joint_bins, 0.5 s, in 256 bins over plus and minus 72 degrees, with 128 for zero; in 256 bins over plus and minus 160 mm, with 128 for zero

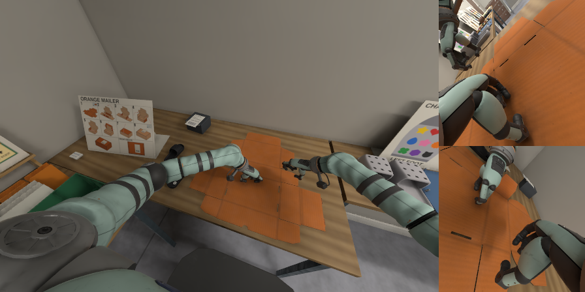R joints 53 43 -55 75 103 -52 -23, 557 -133 868, 5 9 -99, 46 88 10, 20, tips 14 17 90, 14 62 92, 5 37 62. L joints 49 28 -53 78 87 -63 -14, 486 26 819, 0 1 -100, -26 96 1, 20, tips 14 -17 89, 14 -61 89, 5 -36 63. Torso joints 295. Base. Camera 109 28 1426, 65 25 -71, 33 -94 -3

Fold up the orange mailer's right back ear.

123 124 136 109 142 123 103 65 128 128 128 128 128 128 128 128 128 128 127 128 125 129 129 125 11 128 122 127 129 133 127 128 128 126 128 128 128 128
